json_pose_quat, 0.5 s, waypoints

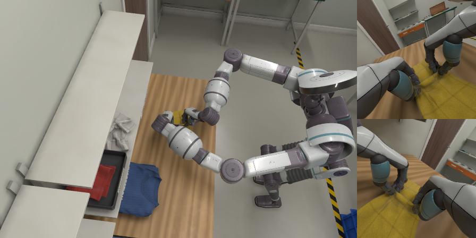R 784 -54 801, 20 4 -98, 50 -86 7, 0, tips 22 52 151, 30 71 154, 6 73 152. L 880 -21 801, -17 -8 -98, -11 99 -6, 0, tips 24 -52 151, 31 -70 153, 6 -69 152. Base. Camera 839 926 2194, 0 -59 -81, -99 -9 7
{"right": {"position": [0.784, -0.054, 0.801], "rotation": [0.009, 0.959, 0.263, 0.102], "gripper": 0.000, "thumb": [0.022, 0.052, 0.151], "index": [0.030, 0.071, 0.154], "middle": [0.006, 0.073, 0.152]}, "left": {"position": [0.880, -0.021, 0.801], "rotation": [0.088, 0.052, -0.994, 0.036], "gripper": 0.000, "thumb": [0.024, -0.052, 0.151], "index": [0.031, -0.070, 0.153], "middle": [0.006, -0.069, 0.152]}, "base": [0.000, 0.000, 0.000]}

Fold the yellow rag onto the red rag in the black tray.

{"right": {"position": [0.778, -0.055, 0.842], "rotation": [0.011, 0.956, 0.274, 0.102], "thumb": [0.024, 0.067, 0.144], "index": [0.029, 0.057, 0.149], "middle": [0.007, 0.069, 0.151]}, "left": {"position": [0.876, -0.019, 0.844], "rotation": [0.088, 0.063, -0.993, 0.040], "thumb": [0.025, -0.068, 0.145], "index": [0.030, -0.057, 0.148], "middle": [0.006, -0.066, 0.151]}}
